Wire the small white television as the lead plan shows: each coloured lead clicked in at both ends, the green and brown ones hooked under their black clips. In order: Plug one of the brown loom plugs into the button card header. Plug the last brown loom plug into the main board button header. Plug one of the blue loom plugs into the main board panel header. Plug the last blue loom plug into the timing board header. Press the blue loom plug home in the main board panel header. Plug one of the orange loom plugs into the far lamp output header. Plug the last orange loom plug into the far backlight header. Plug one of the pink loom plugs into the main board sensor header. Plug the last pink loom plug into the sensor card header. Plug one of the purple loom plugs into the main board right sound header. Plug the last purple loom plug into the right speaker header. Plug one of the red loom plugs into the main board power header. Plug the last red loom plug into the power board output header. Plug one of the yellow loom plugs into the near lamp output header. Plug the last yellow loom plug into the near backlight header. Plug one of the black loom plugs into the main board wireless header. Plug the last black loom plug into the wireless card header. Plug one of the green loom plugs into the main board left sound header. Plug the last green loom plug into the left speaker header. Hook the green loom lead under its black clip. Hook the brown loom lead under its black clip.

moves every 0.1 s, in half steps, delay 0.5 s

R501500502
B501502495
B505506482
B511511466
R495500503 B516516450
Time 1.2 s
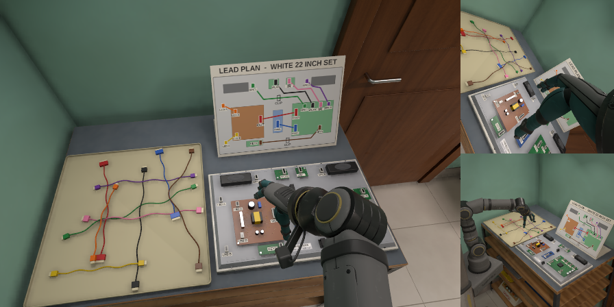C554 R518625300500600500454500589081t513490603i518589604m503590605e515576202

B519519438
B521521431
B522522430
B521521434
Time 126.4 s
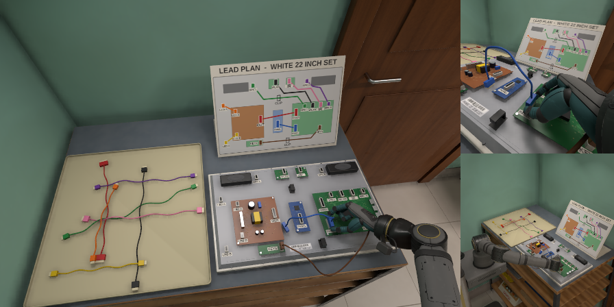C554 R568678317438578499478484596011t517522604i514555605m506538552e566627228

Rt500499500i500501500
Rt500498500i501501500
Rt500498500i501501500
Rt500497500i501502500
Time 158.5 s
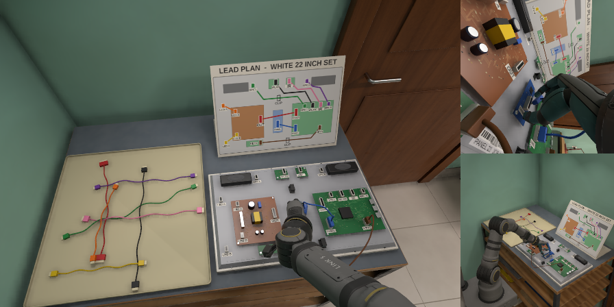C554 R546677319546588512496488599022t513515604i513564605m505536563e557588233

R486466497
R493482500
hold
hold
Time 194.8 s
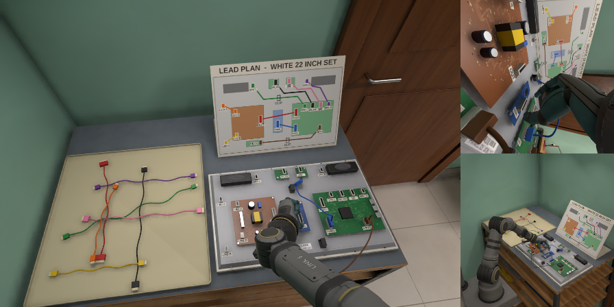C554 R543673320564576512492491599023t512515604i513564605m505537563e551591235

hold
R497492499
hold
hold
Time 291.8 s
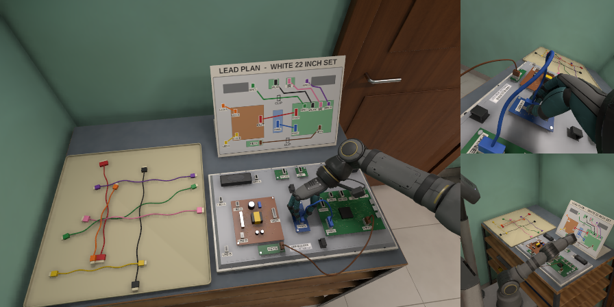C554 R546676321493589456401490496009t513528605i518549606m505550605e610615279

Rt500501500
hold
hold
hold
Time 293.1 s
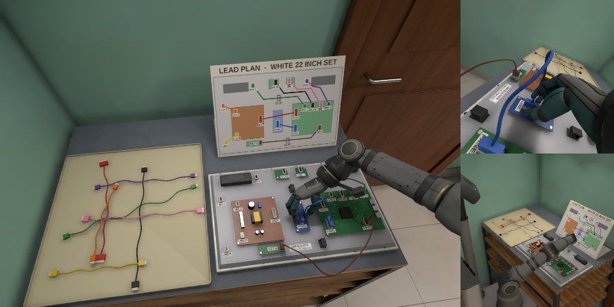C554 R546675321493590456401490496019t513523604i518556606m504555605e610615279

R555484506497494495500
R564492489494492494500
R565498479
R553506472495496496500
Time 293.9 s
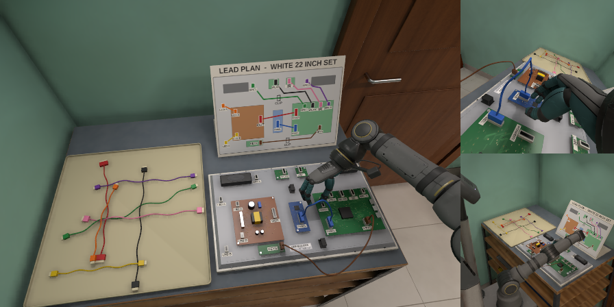C554 R558668327496589454401492493019t513523604i518556606m504555605e610618280

hold
R505502497
hold
hold
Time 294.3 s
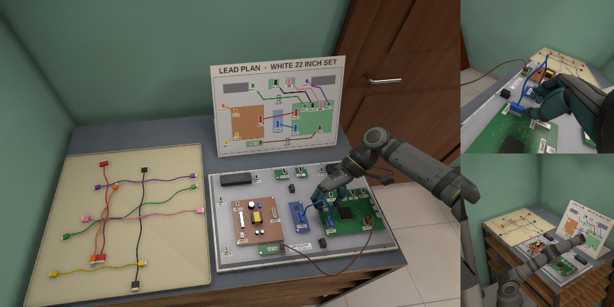C554 R564671323498588453400493493019t513523604i518556606m504555605e615615278

hold
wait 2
R501502494
R501506490
R502510487
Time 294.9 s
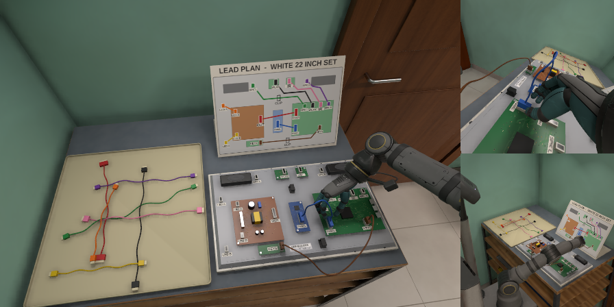C554 R565672321498588453400494493019t513523604i518556606m504555605e617613276

R501512486501500502500
R501512486
R502512487
R502508492
R501504494
hold
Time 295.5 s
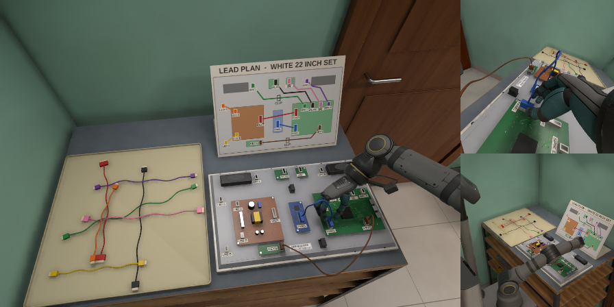C554 R565674319498588453400493493019t513523604i518556606m504555605e618612276

hold
hold
Rt500505500i499494500m500495500
hold
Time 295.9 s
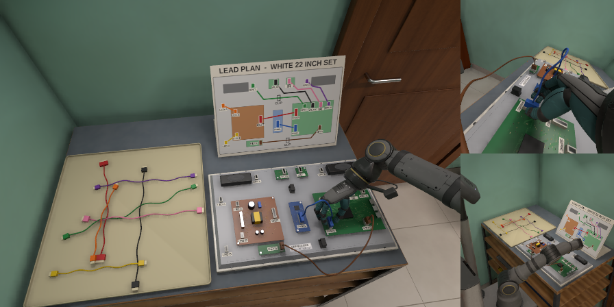C554 R565676317497588453401493493019t513523604i518556606m504555605e619611275

Ri500494500
Rt500504500i500494500m500495500
Rt500504500i500494500m500495500
Rt500504500i500493500m500495500
Rt500501500i500497499m500499500
Rt500506498i500495498m500499499
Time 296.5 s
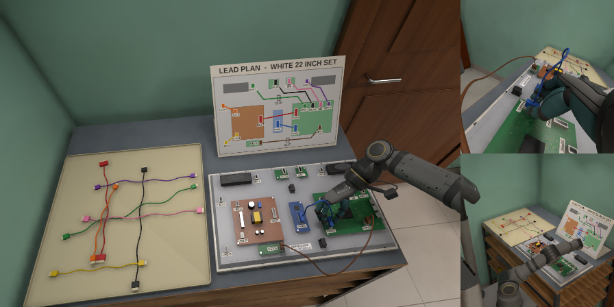C554 R565676317497588453401493493013t513526604i518552606m504552605e619611275

Rt501511496i499493496m500498498
Rt501514495i499491496m500497498
hold
Ri499491497m500496499
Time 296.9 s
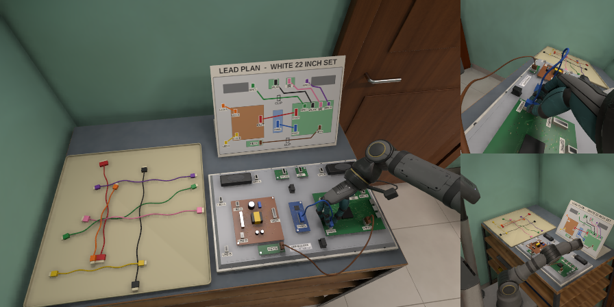C554 R565675317497588453401493493006t513529605i518547607m504547606e619611275

hold
hold
Rt502519492i499486494m500494497
Rt503526488i499482491m501492495
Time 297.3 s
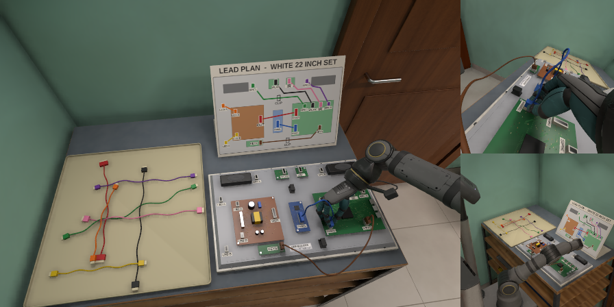C554 R566676317497588453401493493005t513529604i518546605m503547605e619611275

R500498500i499481491
Rt504526488m501492496
R500494500
hold
R500494500
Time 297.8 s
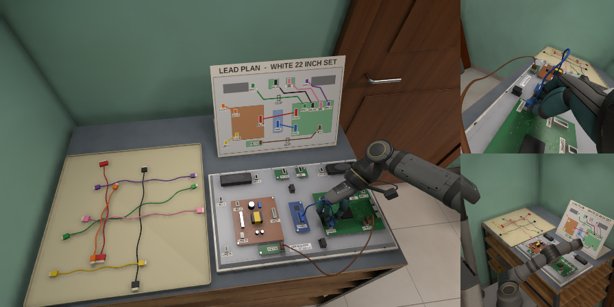C554 R566676317497588453401493492004t512530604i516546606m503547605e619611275

hold
hold
hold
hold
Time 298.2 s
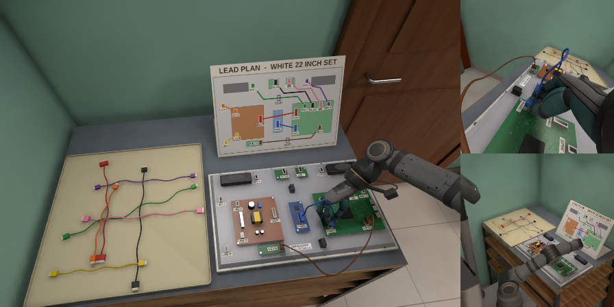C554 R566676317497588453401493493003t513530604i519545606m504546605e619611275

hold
Rt504527487i497483492
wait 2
R500498500t503521491i498486494m500494497
R500500500t503516494i499489495m500496498
Rt503513496i500491497m499497499
Rt502510497i500493497m499498499
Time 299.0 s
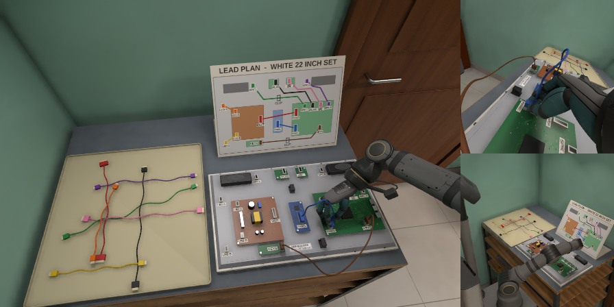C554 R565675317497588453401493493003t513530604i519545606m504546605e619611275

Rt502509497i499494498
Rt501508498i499495498m500499499
Rt501507498i500496498
Rt501506499i500496499
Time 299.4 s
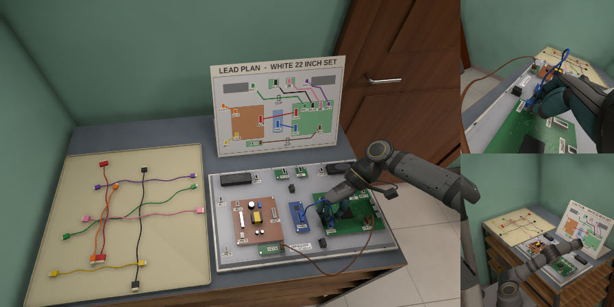C554 R565675317497588453401493493004t513530604i517546606m504547605e619611275

hold
Rt501505499m500499500
hold
R500502500
R502504499i499496499
hold
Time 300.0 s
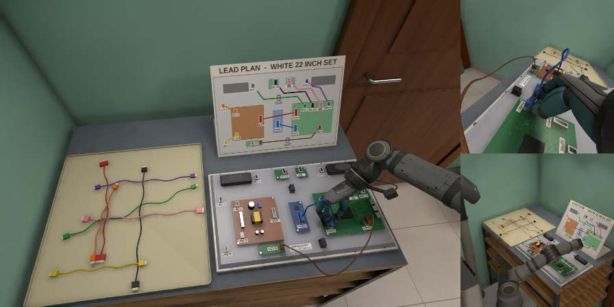C554 R565676317497588453401493492005t513529605i518546606m503547605e619611275

R502504499
R500504500
hold
Rt500504498
hold
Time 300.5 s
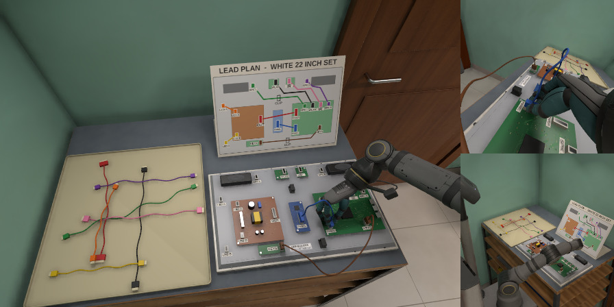C554 R565676317497588453401493493006t514529605i518547606m503547605e619611275

Rt499504499
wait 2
Rt500513496i500492497m501497499
Rt501524490i499485493m501493497
Rt503534482i498478488m501489495
R500500500t504534481i498477487m500490494
Rm500489494
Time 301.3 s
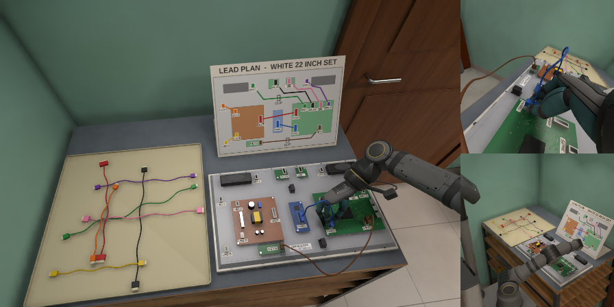C554 R565676317497588453401493493005t514529605i518546606m504547605e619611275

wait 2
R500496500
hold
R500494500
hold
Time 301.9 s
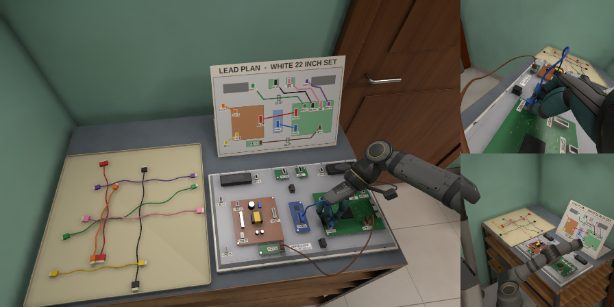C554 R565676317497588453401493493003t513530604i518545606m503546605e619611275

R500494500
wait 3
R500494500
R500492500
hold
hold
R500492500
hold
hold
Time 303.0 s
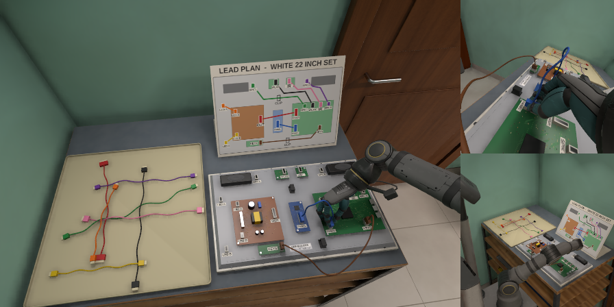C554 R565676317497588453401493493003t513530604i518545606m503546605e619611275

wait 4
R500492500
R500488500
R500484500
R500488500t503533482
hold
R503496501
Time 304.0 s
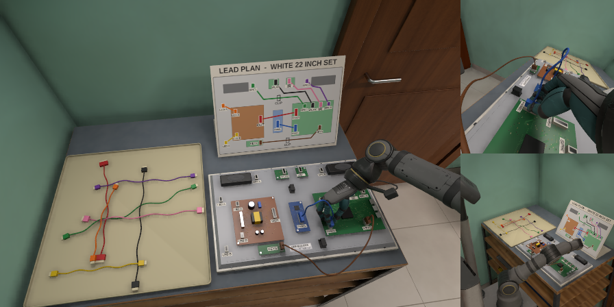C554 R565675317497588453401493493003t513530604i518545606m503546605e619611275

hold
hold
hold
hold
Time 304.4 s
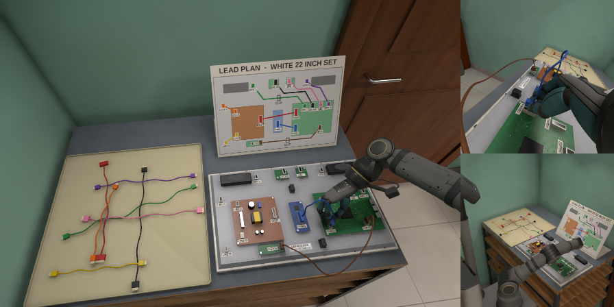C554 R565673317497588453401493492003t513531604i518546606m503546605e619610274

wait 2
R503504501497502502500
R503508501496504505500
R504510502496504505500
R503508501498504504500
R501506502
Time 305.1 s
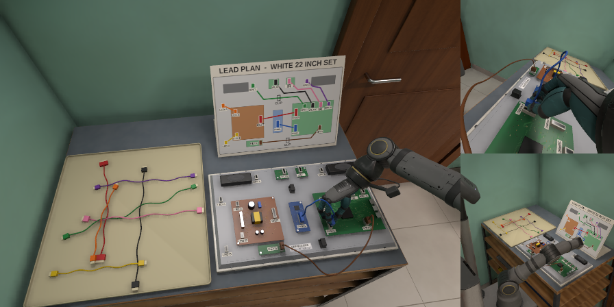C554 R565673317497588453401493493003t513531604i518546606m503546605e619610274

R500506500
R500508500
R502508499
R502510499
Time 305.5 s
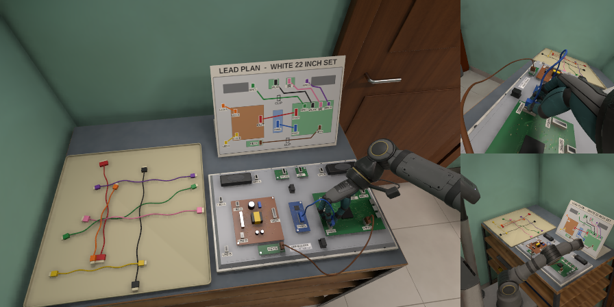C554 R566674317495587451401491494003t513531604i518546606m503546605e619611275

R502510499
R502510499
hold
hold
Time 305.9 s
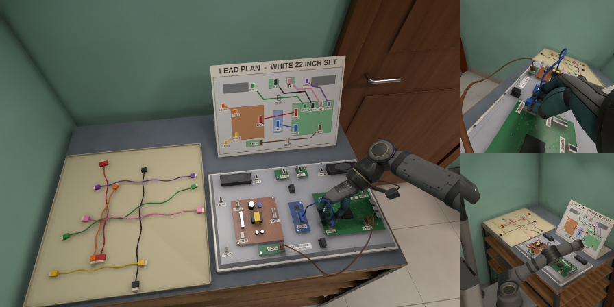C554 R566675317494587451401490495003t513531604i518546606m503546605e620611275

hold
hold
hold
R500510500
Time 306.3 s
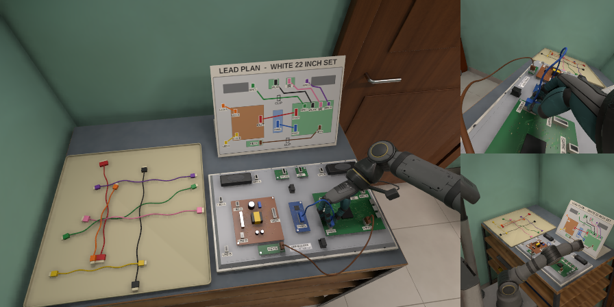C554 R566675317493587451401490495002t513531604i518546606m503546605e620612275

R500512500
R502516499
R502516499
R502518499
R502518499
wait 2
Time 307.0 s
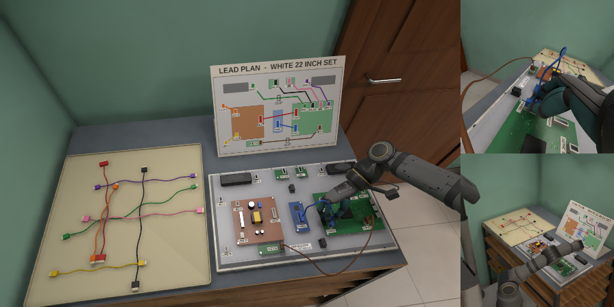C554 R566676317493587451401490495002t513531604i518546606m503546605e620612275

R500506500
R500500500
R500498500
R500500500
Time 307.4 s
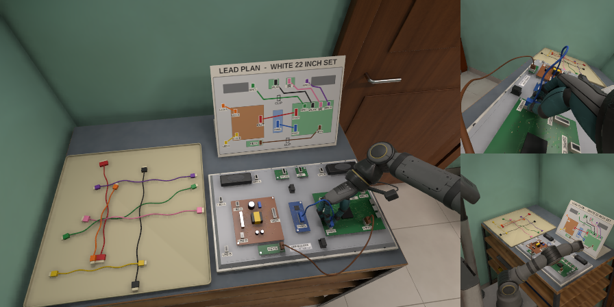C554 R566677317493587451401490495002t514531604i518546606m503546605e620612275

hold
Rt502532482i498476487
hold
hold
Rt500518493i499487495m501494497
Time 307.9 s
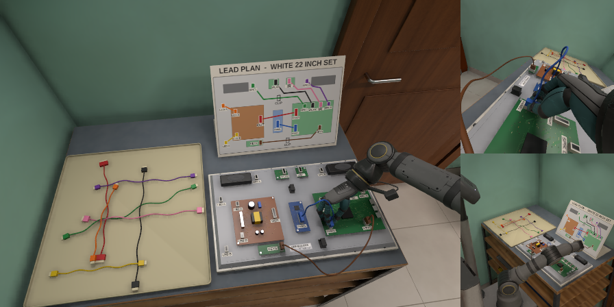C554 R566676317494587451401490495003t513531604i517546606m503546605e620612275

Rt501500500i501500500m500499500
Rt500499500i500501500m500501500
Rt500499500i500501500m500501500
Rt500499499i500502499m500502499
Rt500498500i500502500m500503500
Rt500493500i500509499m500507500
Ri500507499
Rt499497500
Ri500501500
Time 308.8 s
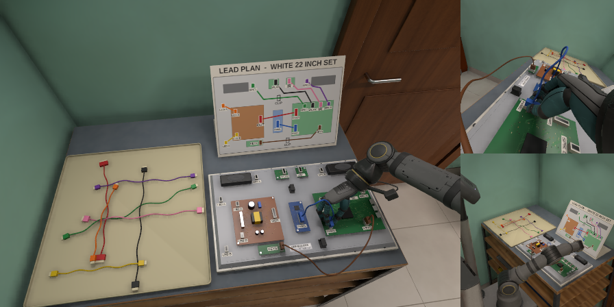C554 R566676317494587451401490495007t513528605i518548606m503548605e620612275

hold
Rt500501500
hold
hold
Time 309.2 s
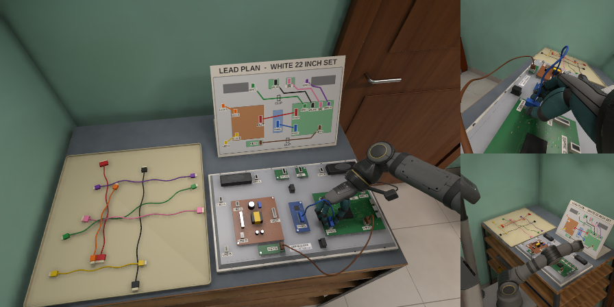C554 R566677317494587451401490495018t513523604i518554605m503554605e620612275

R501490509
R503480520
R504468530502506499500
R506458536502512496500
R507448542506522494500
R511442545506530491500
R509440537510538489500
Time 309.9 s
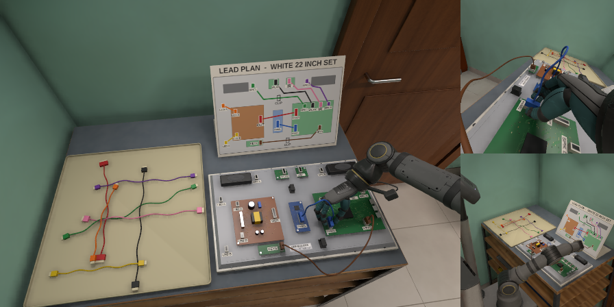C554 R566676318494587451401490495019t513523604i518555605m504555605e619612276

R506440525510542489500
R501442513512544488500
R499444510510544487500
R499444510510544487500
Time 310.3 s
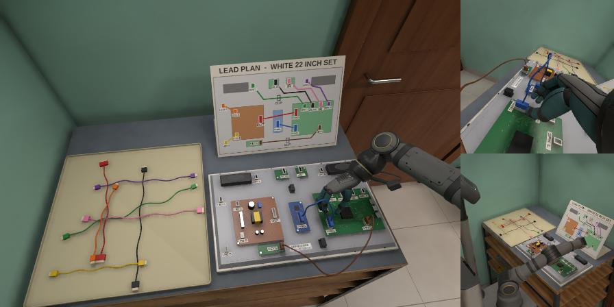C554 R566669324492588453400493503019t513523604i518555605m504555605e618611275

R499442510510544487500
R498442508512544488500
R498444508512542488500
R499460506507530493500
